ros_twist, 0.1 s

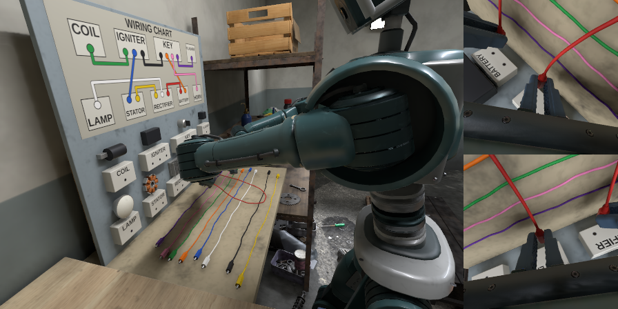R 622 -206 66, 53 23 -81, -13 97 19, 13. L 609 -101 68, 67 -32 -67, -20 79 -58, 11. Base. Camera 51 579 471, 49 -81 -32, -87 -50 -6

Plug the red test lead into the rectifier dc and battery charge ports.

right_twist: {linear: {x: 0.065, y: 0.022, z: -0.003}, angular: {x: 0.03, y: 0.04, z: 0.11}}
right_gripper: {position: 0.000}
left_twist: {linear: {x: 0.051, y: 0.003, z: 0.005}, angular: {x: -0.05, y: -0.03, z: -0.09}}
left_gripper: {position: 0.000}
cmd_vel: {linear: {x: 0.000, y: 0.000}, angular: {z: 0.00}}
